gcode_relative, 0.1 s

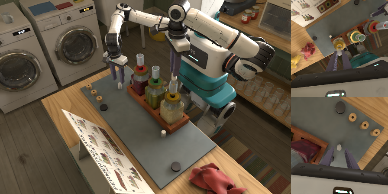R 451 -248 962, 0 0 -100, 35 -94 0, 45. L 376 122 1222, 0 0 -100, -34 -94 0, 19. Base. Camera 887 640 1824, -40 -57 -72, -80 60 -3

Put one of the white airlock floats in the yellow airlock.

T2 G91 G1 X-0.2 Y-0.2 Z-8.0 A0.0 B0.0 C0.0 S0.0
